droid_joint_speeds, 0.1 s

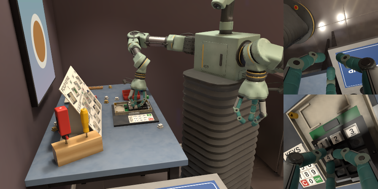R joints 101 60 -120 132 -136 78 49, 412 -272 907, 24 3 -97, -96 -11 -24, 16, tips 0 -18 146, 12 7 145, -15 8 145. L joints 82 78 -63 127 -130 134 81, 342 383 1048, 0 0 -100, 17 99 0, 25, tips 0 20 147, 18 -10 147, -18 -10 147. Torso joints 382. Base. Camera 1069 822 1446, -50 -79 -35, -83 55 -4

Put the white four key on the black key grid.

[0.02, 0.01, 0.01, 0.03, 0.01, 0.03, 0.00, 0.88, 0.000, 0.000, 0.000, 0.000, 0.000, 0.000, 0.000, 0.000, 0.000, 0.00, 0.00, 0.00, 0.00, 0.00, 0.00, 0.00, 0.82, 0.000, 0.000, 0.000, 0.000, 0.000, 0.000, 0.000, 0.000, 0.000, 0.000, 0.000, 0.000, 0.00]
